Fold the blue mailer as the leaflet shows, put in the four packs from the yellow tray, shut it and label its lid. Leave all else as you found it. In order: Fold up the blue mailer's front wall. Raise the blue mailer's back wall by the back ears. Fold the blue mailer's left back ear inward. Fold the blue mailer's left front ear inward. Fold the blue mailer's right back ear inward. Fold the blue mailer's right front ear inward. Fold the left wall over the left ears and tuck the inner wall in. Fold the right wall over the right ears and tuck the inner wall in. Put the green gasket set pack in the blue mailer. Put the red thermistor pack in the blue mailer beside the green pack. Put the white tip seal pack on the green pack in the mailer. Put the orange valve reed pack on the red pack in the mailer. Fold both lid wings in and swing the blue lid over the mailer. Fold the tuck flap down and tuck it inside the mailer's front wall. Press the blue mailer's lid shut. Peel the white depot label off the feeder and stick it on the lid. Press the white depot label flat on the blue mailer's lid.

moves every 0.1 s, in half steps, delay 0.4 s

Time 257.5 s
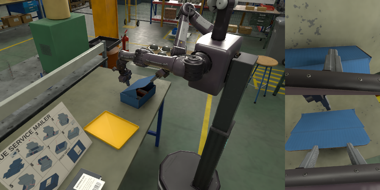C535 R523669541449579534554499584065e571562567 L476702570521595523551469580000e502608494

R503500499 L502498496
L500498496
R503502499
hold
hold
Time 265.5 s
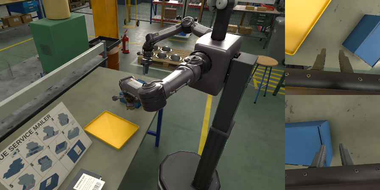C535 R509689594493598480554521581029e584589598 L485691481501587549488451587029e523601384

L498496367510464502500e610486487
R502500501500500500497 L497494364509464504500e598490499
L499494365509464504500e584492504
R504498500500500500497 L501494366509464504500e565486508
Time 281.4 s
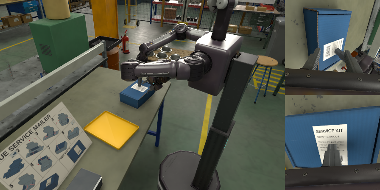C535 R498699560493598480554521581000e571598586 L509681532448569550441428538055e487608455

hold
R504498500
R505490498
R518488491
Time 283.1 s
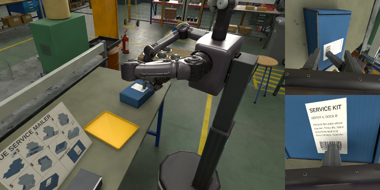C535 R507700555493598480554521581000e575598591 L509681532448569550441428538055e487608455

R537432520500500500529e536460528
R555434530e551462537
R568442538500500500534
R572446540
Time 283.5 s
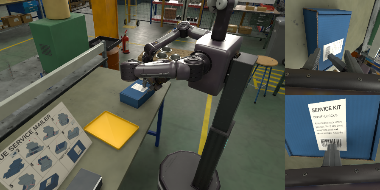C535 R508693556493598480555521581000e578592593 L508681532448569550441428538055e487608455

R568452538500500500512
R556460531
R541470521
R522484510
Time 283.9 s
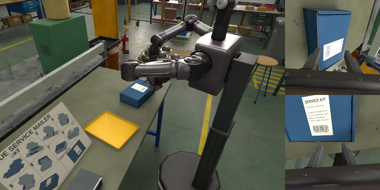C535 R522680564492598480555521581048e593584602 L509681532448569550441428538055e487608455

hold
hold
hold
hold
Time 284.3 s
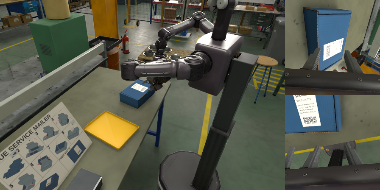C535 R531673569492598480554521581055e603581606 L509681533448569550441428538055e487608455

hold
hold
hold
hold
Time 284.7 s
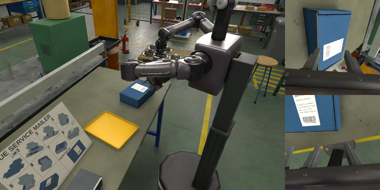C535 R531673569493598480554521581055e603581606 L508681532448569550441428538055e487608455

hold
hold
hold
hold
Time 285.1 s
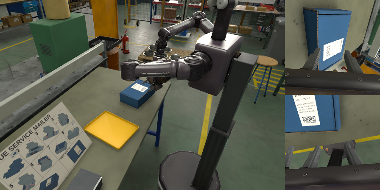C535 R531673569493598480554521581055e603581606 L509681532448569550441428538055e487608455

hold
hold
hold
hold
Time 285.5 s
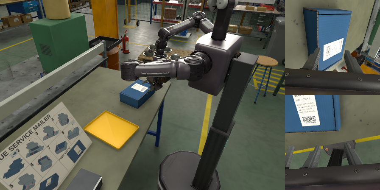C535 R531673569493598480554521581055e603581606 L509681532448569550441428538055e487608455

done
